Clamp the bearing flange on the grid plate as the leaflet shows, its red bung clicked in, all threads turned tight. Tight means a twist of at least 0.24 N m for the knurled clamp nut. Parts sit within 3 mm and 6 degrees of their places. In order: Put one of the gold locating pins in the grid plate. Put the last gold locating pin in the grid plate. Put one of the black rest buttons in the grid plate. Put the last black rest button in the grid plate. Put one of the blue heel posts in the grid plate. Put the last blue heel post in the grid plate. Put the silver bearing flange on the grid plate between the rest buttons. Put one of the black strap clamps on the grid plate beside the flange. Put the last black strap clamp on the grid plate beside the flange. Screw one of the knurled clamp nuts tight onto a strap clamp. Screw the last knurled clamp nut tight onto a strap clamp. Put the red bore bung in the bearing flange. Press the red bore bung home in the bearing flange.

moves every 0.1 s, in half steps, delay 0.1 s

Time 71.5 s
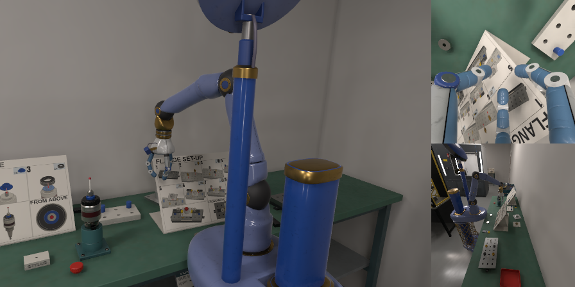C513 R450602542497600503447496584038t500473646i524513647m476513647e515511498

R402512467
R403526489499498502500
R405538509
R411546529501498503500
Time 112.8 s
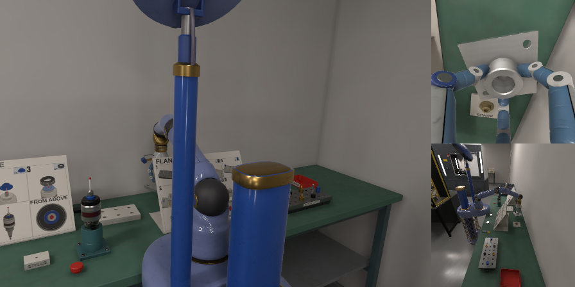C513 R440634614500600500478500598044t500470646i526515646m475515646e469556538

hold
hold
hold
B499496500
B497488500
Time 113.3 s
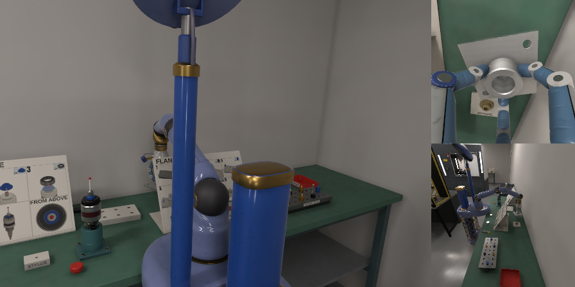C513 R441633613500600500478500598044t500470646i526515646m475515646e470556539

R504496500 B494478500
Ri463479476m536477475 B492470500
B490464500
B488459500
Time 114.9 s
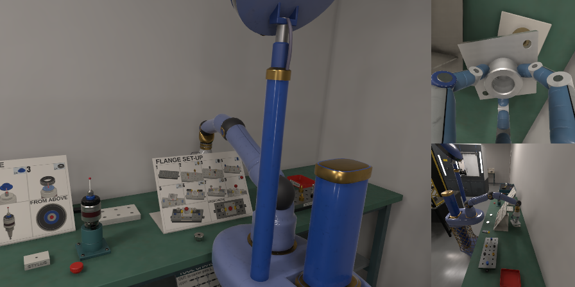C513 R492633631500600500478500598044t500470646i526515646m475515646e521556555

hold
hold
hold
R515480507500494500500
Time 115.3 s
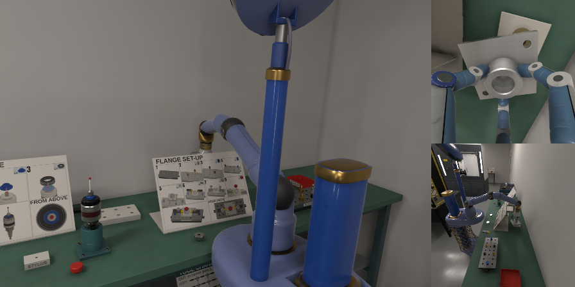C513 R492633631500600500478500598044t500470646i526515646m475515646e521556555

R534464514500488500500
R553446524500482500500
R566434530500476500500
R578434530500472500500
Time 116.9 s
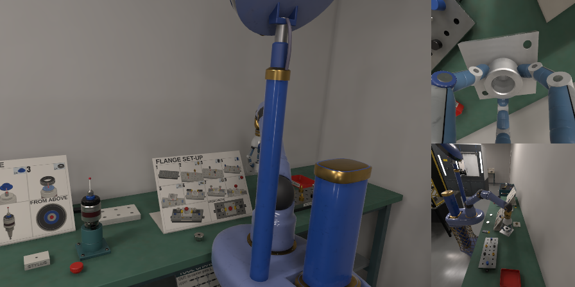C513 R564616635500600501416499555044t500470646i526515646m474515646e559540554

R605506476499474497500
R604504478501474498500
R604504478500474500500
R604504478500474500500
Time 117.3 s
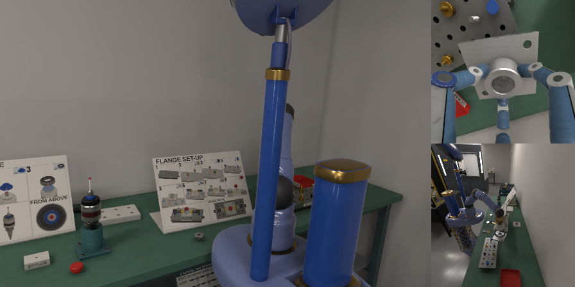C513 R587618630500600500407499537044t500470646i526515646m474515646e570539551

R604508478501472498500
R591516479499474497500
R577524482499476497500
R547530489500480500500
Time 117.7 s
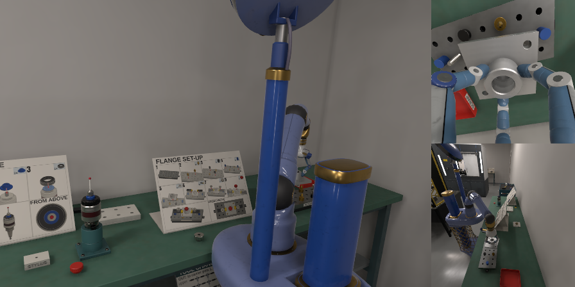C513 R608622625500600500401500517044t500470646i526515646m474515646e581542551

R519530496500486500500
R503518499
hold
hold
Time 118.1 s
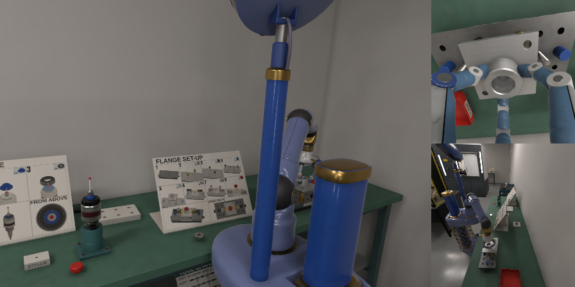C513 R613628624500600500400500508044t500470646i526515646m474515646e583544551

hold
R502506501
R503518502
R502524501
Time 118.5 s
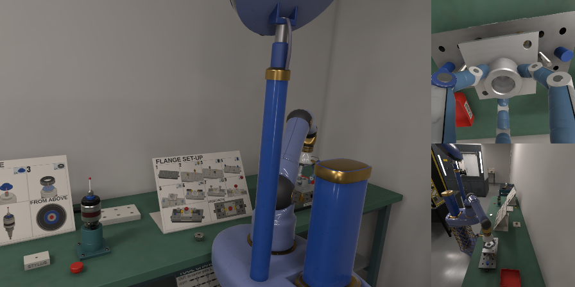C513 R613630624500600500400500508044t500470646i526515646m474515646e583545552

R500522500
R498520499
R498518499
R500510500
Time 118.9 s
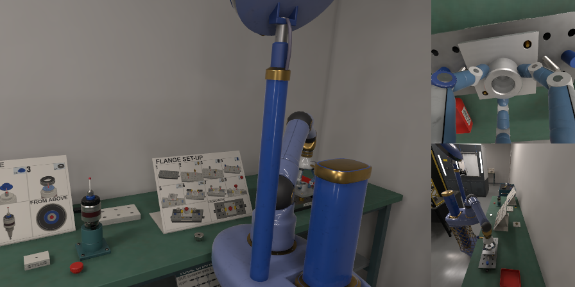C513 R613635624500600500400500508044t500470646i526515646m474515646e583547553

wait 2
R500500500t500516494i480488491m521487491
Rt500500499i499500500m501500500
Rt500499500i501500500m499500500
R500500500t500499500i501501500m499500500
Rt500499500i501501500m499500500
R500496500t500498500i501501500m499501500
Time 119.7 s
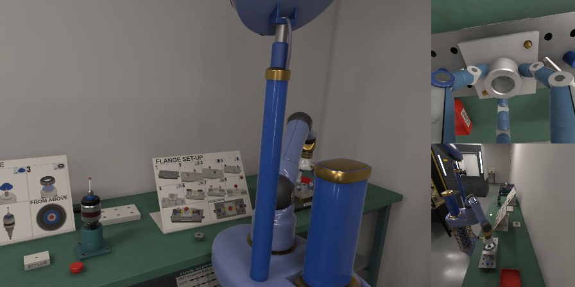C513 R613636624500600500400500508049t500467646i528517646m472516647e583547553

R500480500t500492500i507503500m493504499
R498462499500498500500i506503500
R494460494500494500500t500496500m495503500
R484468488500490500500
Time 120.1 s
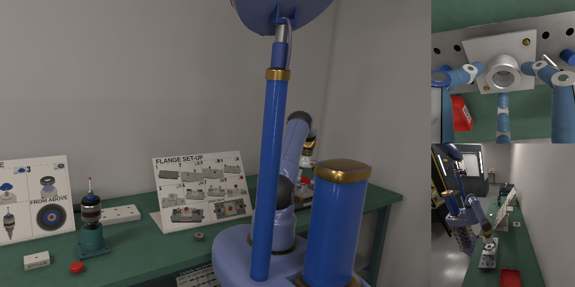C513 R613630624500600500400500507062t500460646i533520646m466519646e583544551

R463478472500484500500
R444486458499478502500
R433488448499474502500
R429488448499474502500
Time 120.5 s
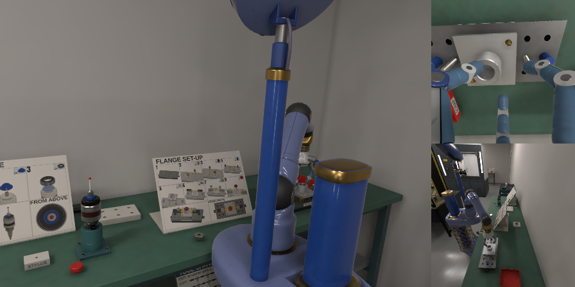C513 R604626617499600500400499493064t500460646i534520646m465520647e578533544

R428488445499472502500
R428490445499472502500
R430490446499474502500
R427488447499472502500
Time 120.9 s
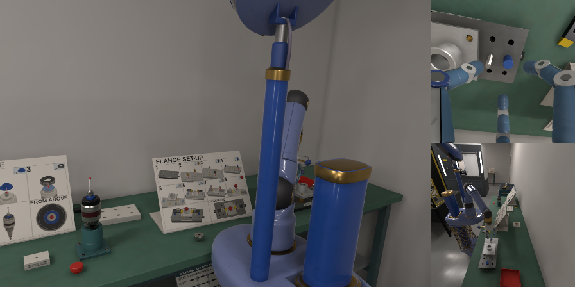C513 R588624605499600501404499473064t500460646i534520646m465520647e571522533

R427488447497472501500
R429490448497472501500
R430490446499472502500
R430488446499474502500
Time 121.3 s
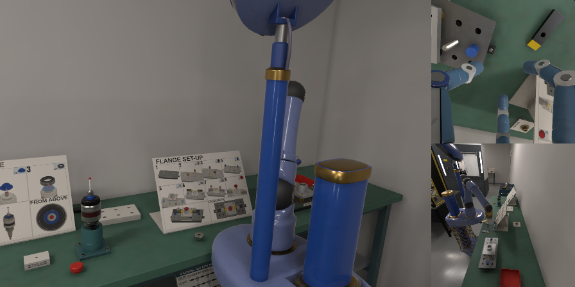C513 R572622594499600500412499453064t500460646i534520646m465520647e565516522

R428488445499474502500
R427490447499472502500
R429490448498472503500
R429488448498472503500
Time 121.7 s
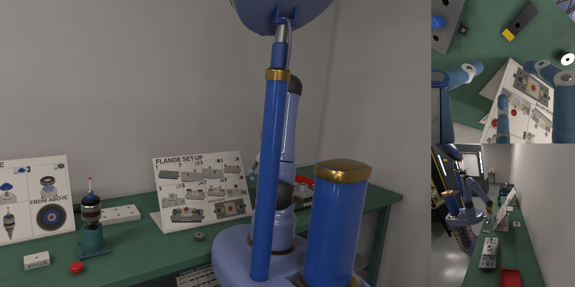C513 R556619582498600500424498435064t500460646i534520646m465520647e559511512

R430488446499474502500
R431490447499474502500
R444492458499478502500
R460494473499486502500
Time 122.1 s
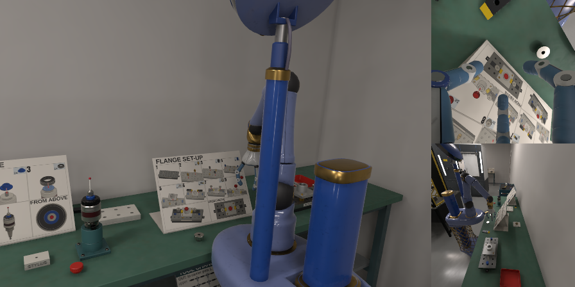C513 R541617570497600500438498421064t500460646i534520646m465520647e555509503

R480496487499492502500
hold
hold
hold
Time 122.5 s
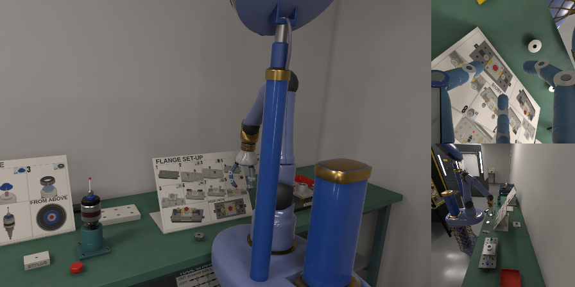C513 R537616567496600499443497418064t500460646i534520646m465520647e555508502

hold
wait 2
R502500501
hold
hold
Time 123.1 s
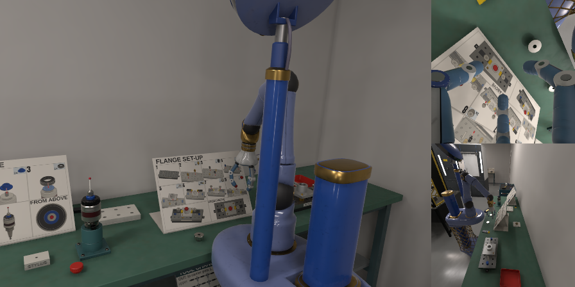C513 R537616567496600499442497418064t500460646i534520646m465520647e555508502

hold
B500502500
B501508500
R498500499 B503516500
B505525500
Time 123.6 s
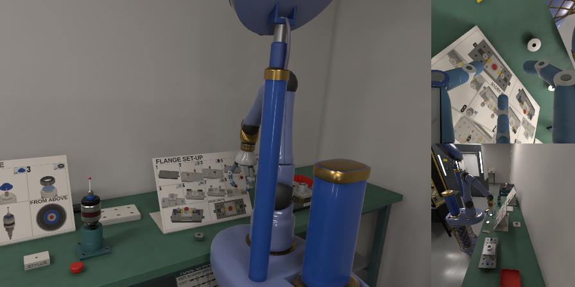C513 R534616566496600499442497418064t500460646i534520646m465520647e551508500

B507533500
B508540500
B509547500
B509551500
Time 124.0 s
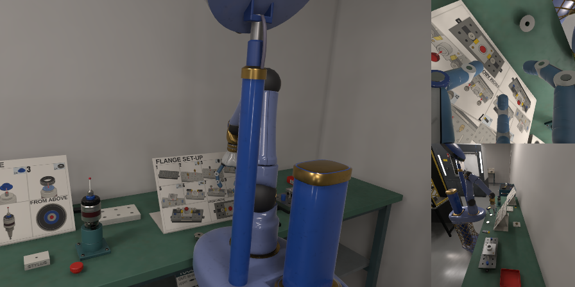C513 R518616559496600499442497418064t500460646i534520646m465520647e535508494

B510554500
B511556501
B511557501
B510556500
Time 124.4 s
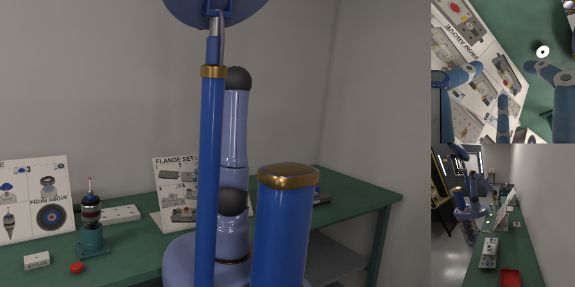C513 R494616549496600499443497418064t500460646i534520646m465520647e512508484

B510553500
B509549500
B508544500
B507538500
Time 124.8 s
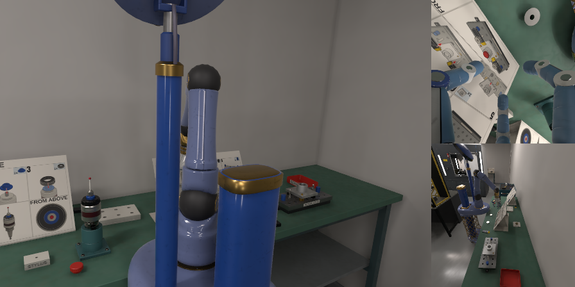C513 R474616541496600499443497418064t500460646i534520646m465520647e491508475

B506531500
B504523500
B503513500
hold
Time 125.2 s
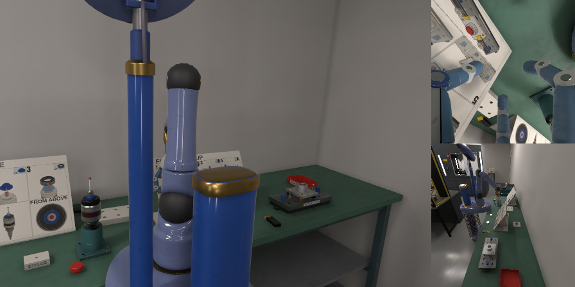C513 R464616536497600499443497418064t500460646i534520646m465520647e482508471

hold
hold
hold
hold
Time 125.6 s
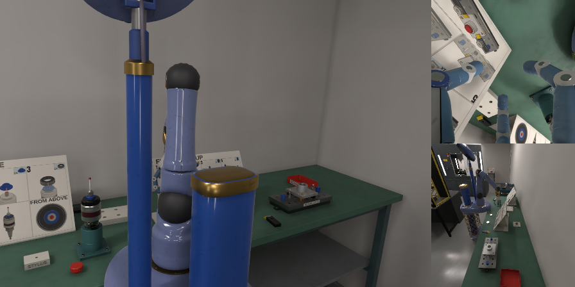C513 R464616536496600499443497418064t500460646i534520646m465520647e481508471

hold
hold
R497498498m501500500
R479490492500494500500t500504500i496497500m504498500
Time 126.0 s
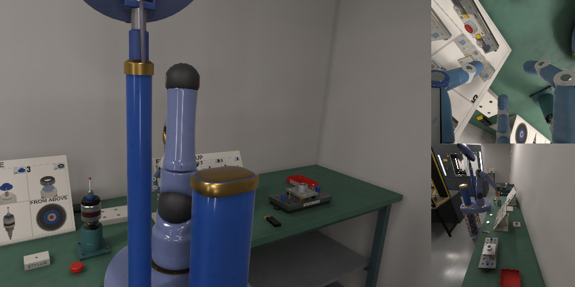C513 R464616536496600499443497418064t500460646i534520646m465520647e481508471

R459480483500488500500
R431472478502482501500t500504500i496497500m504497500
R410468478501474503500t500503500i496498499m505497499
R397472494501470503500t500511497i485492495m515491495
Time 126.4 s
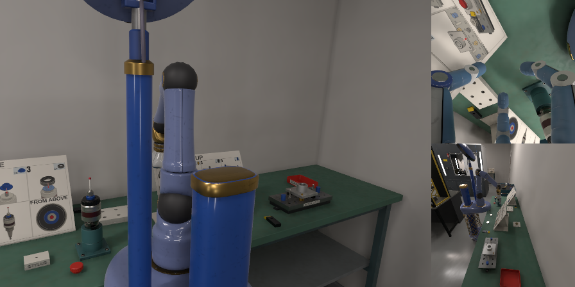C513 R450611532496600499455498411053t500465646i530517646m470517646e479508467

R393484513501470503500t500501500i497499499m503498499
R398498535501472503500t500498501i503502501m497502501
R404506551501472503500i507504503
R408512560501474503500
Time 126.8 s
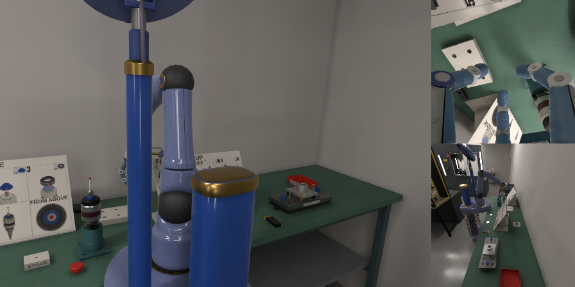C513 R427609539496600499476498403049t500467646i528516646m472516646e476511482

R408516563502474504500
R409518566502474504500
R411518567502474504500
R412518565502474504500
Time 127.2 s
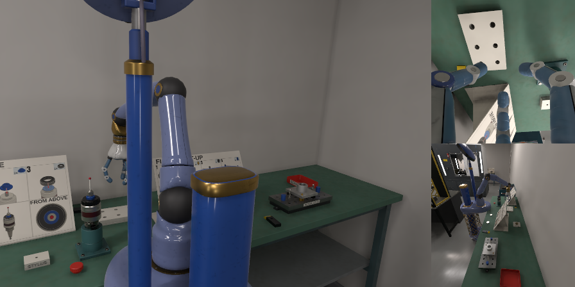C513 R407613553495600498495498400051t500466646i529517647m471517646e467522502

R411520562502474504500
R412532558504474505500
R412544549505472503500
R415558537505472503500
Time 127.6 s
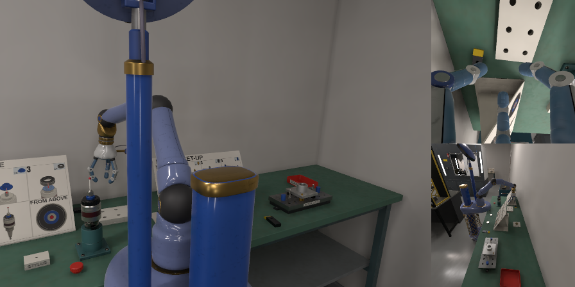C513 R387619565494600498517499401051t500466646i529517647m471517646e453539515

R420572525505474503500
R424578519505474503500
R433578512503476502500
R455566507502482504500
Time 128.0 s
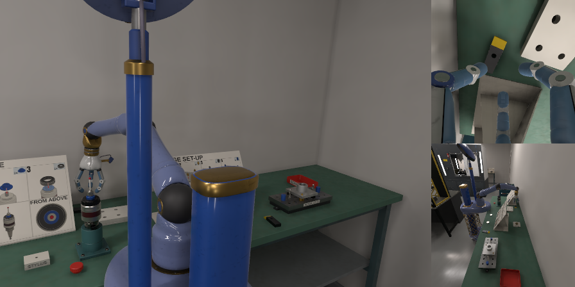C513 R370635568493600497536500407051t500466646i529517647m471517646e438559520

R480548506502488504500
R493524503503494502500
hold
hold
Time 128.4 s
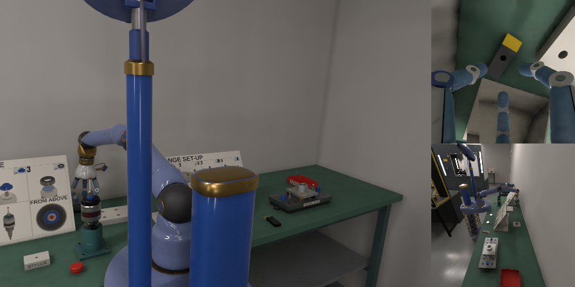C513 R367642569492600498541502409051t500466646i529517647m471517646e436564521

hold
R502518501
R500538500
R500546500
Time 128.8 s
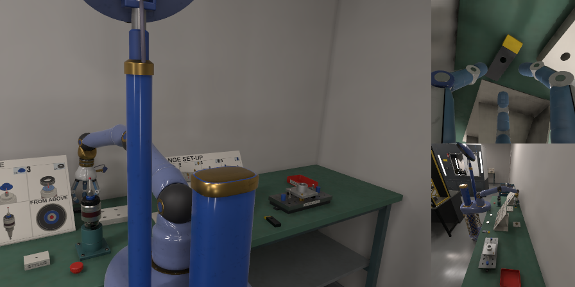C513 R367646569492600498541502409051t500466646i529517647m471517646e436566521

R500546500
R500540500
R500528500
R500514500
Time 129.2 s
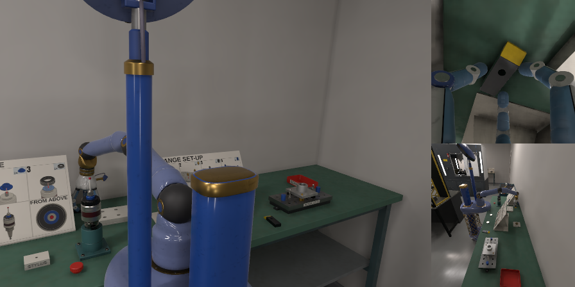C513 R367654569492600498541502409051t500466646i529517647m471517646e435570522

hold
Ri501500500
hold
Rt500502500i498498500m502499500
Rt500505500i497498500m504498500
hold
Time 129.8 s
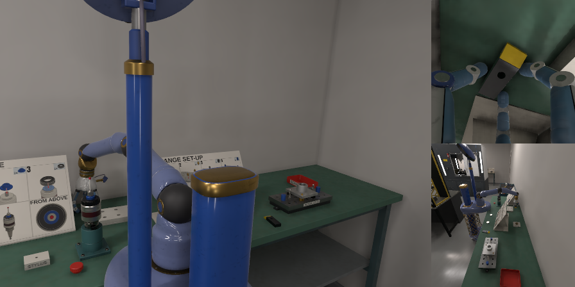C513 R367655569492600499541502409049t500467646i528516646m472516646e435570522

Rt500505500i497498500m504498500
Rt500505500i497498500m499500500
R500500500t500499500i497498500m499500500
Rt500499500i497498500
Ri496497500
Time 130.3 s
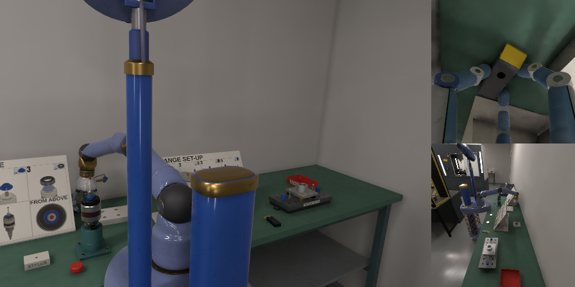C513 R367655569492600499541502409043t500470647i524515646m474516646e435570522

Ri499499500
Rt500507498i494496498m507495498
Rt500513495i487492494m515491494
Rt500517493i481488490m520488491
R500496500i485488492m515489493
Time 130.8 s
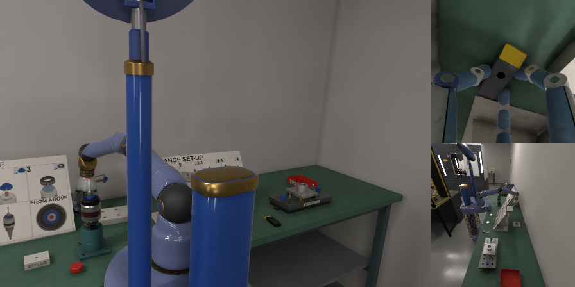C513 R367655569492600498541502409030t500473646i516513644m483514644e435570522

R500486500498504499500t500519493i490488494m509489495
R503472499498514499500i495488497m503489498
R516454501497536501500t500518493i497487496m500489498
R531440503496558500500
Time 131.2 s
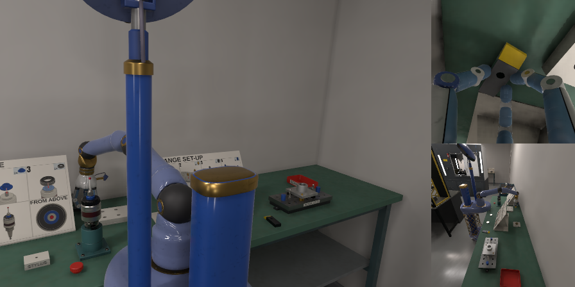C513 R369649569492600498528501404026t500472647i513513643m488512643e436566522

R543428503492574497500i497485495m499488497
R549424505492582497500
R553424505492586497500i499485496m498488498
R554422504492586497500
